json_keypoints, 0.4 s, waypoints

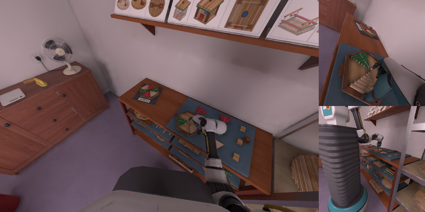R 509 -196 861, 13 8 -99, 85 50 15, 57, tips 15 -2 124, 15 96 125, 6 44 74, -10 40 66, -21 39 59. Base. Camera 68 6 1559, 65 8 -76, 12 -99 0
{"arm": {"points": [493.8, -205.6, 979.3, 475.9, -215.7, 854.9, 541.7, -177.2, 866.2], "thumb": [15.0, -2.4, 124.2], "index": [15.0, 95.5, 125.2], "middle": [6.2, 43.8, 74.1], "ring": [-9.8, 39.9, 65.7], "little": [-21.1, 39.4, 58.9]}, "base": [0.0, 0.0, 0.000]}

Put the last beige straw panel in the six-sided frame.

{"arm": {"points": [506.0, -199.1, 1004.0, 472.6, -218.6, 884.0, 539.4, -179.4, 884.1], "thumb": [15.1, -1.7, 124.2], "index": [15.0, 95.4, 125.2], "middle": [6.2, 43.8, 73.4], "ring": [-9.8, 40.0, 65.3], "little": [-21.2, 39.4, 59.8]}, "base": [0.1, 0.1, 0.000]}
